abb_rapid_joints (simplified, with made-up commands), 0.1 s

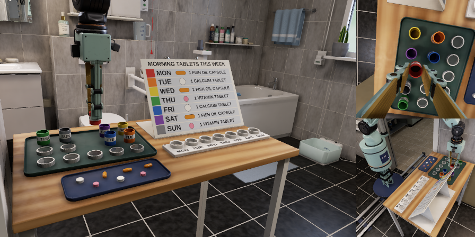R joints -10 50 88 0 41 -79, 893 159 108, 1 0 -100, -100 1 -1, 34. Torso joints 151. Camera 52 356 356, 81 -50 -30, -51 -86 6
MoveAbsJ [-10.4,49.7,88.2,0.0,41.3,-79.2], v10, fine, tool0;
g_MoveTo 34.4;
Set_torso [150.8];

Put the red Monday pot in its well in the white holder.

MoveAbsJ [-8.1,47.0,93.5,0.1,39.7,-81.6], v300, fine, tool0;
g_MoveTo 26.1;
